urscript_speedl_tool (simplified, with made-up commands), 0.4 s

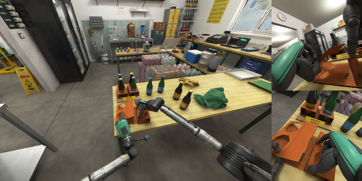R 20 521 424, -34 94 -3, -10 0 99, 50, tips 15 2 124, 15 91 125, 6 43 74, -10 41 66, -21 39 60. L -81 538 384, -18 46 87, 41 84 -35, 0, tips 19 -41 105, 19 -58 106, 6 -45 63, -10 -42 56, -22 -42 51. Base. Camera 593, 0 61 79, 100 0 0

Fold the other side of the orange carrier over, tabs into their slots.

right: speedl(in_tool([0.000, 0.000, 0.000, 0.00, 0.00, 0.00]), a=5)
right: rq_move(164)
right: set_thumb([0.000, 0.000, 0.000])
right: set_index([0.000, 0.000, 0.000])
right: set_middle([0.000, 0.000, 0.000])
right: set_ring([0.000, 0.000, 0.000])
right: set_little([0.000, 0.000, 0.000])
left: speedl(in_tool([-0.008, 0.055, 0.028, -0.08, 0.08, 0.44]), a=5)
left: rq_move(255)
left: set_thumb([0.000, -0.002, -0.002])
left: set_index([0.000, 0.000, 0.000])
left: set_middle([0.000, 0.000, 0.000])
left: set_ring([0.001, -0.003, -0.001])
left: set_little([0.000, 0.000, 0.000])
set_base([0.000, 0.000, 0.000])
